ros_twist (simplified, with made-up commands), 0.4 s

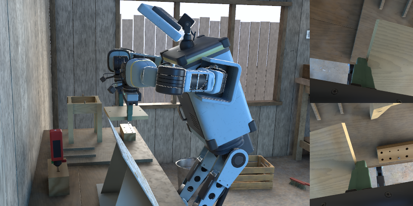R 395 -61 1006, 0 11 -99, 2 -99 -11, 0. L 387 161 1004, 1 -11 -99, 3 -99 11, 0. Base. Camera 623 1717 1405, -21 -95 -21, -98 21 2

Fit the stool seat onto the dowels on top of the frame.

right_twist: {linear: {x: 0.110, y: -0.153, z: 0.109}, angular: {x: 0.00, y: 0.00, z: -0.01}}
right_gripper: {position: 0.000}
left_twist: {linear: {x: 0.113, y: -0.153, z: 0.111}, angular: {x: 0.00, y: 0.00, z: 0.00}}
left_gripper: {position: 0.000}
cmd_vel: {linear: {x: 0.000, y: 0.000}, angular: {z: 0.000}}
